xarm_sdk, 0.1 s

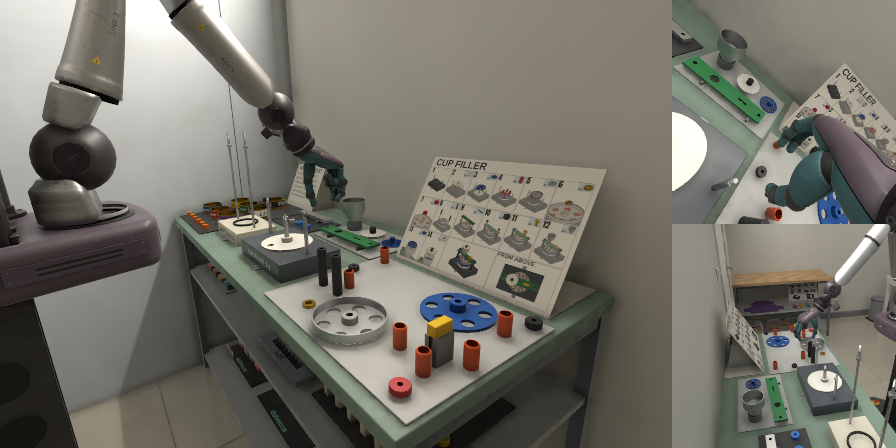R 532 -70 195, 1 -4 -100, 100 -8 1, 50, tips 15 14 124, 24 79 125, 6 80 125, -10 40 65, -21 39 60. Base. Camera -37 -737 382, 64 71 -28, 73 -68 -5
arm.set_servo_cartesian([531.8, -69.7, 195.4, 179.2, 2.2, 85.3])
arm.set_gripper_position(443)
arm.move_thumb(14.9, 14.3, 124.4)
arm.move_index(24.3, 79.1, 125.1)
arm.move_middle(6.0, 79.7, 125.2)
arm.move_ring(-9.9, 39.9, 65.5)
arm.move_little(-21.3, 38.8, 59.6)
base.move(0.0, 0.0, 0.0)

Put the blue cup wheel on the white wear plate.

arm.set_servo_cartesian([537.7, -143.2, 186.6, 178.8, 1.6, 83.2])
arm.set_gripper_position(445)
arm.move_thumb(15.0, 14.4, 124.4)
arm.move_index(24.2, 79.2, 125.1)
arm.move_middle(5.9, 79.7, 125.1)
arm.move_ring(-9.9, 40.0, 65.2)
arm.move_little(-21.0, 38.9, 58.7)
base.move(0.0, 0.1, 0.0)
